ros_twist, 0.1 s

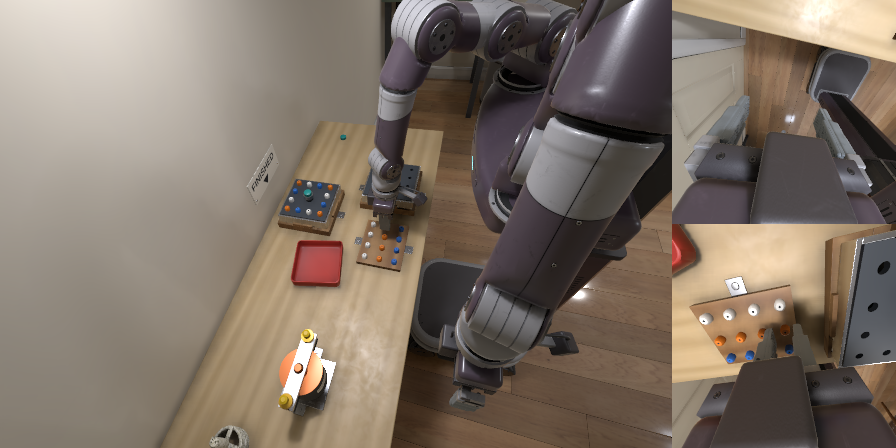R 332 82 45, 0 1 -100, -1 -100 -1, 26. L 137 471 245, 0 1 -100, 0 -100 -1, 94. Base. Camera 226 624 800, 26 -54 -80, -95 -27 -12

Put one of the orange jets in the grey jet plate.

right_twist: {linear: {x: -0.007, y: -0.002, z: -0.023}, angular: {x: 0.00, y: -0.04, z: 0.00}}
right_gripper: {position: 0.026}
left_twist: {linear: {x: 0.000, y: 0.000, z: 0.000}, angular: {x: 0.00, y: 0.00, z: 0.00}}
left_gripper: {position: 0.094}
cmd_vel: {linear: {x: 0.000, y: 0.000}, angular: {z: 0.00}}
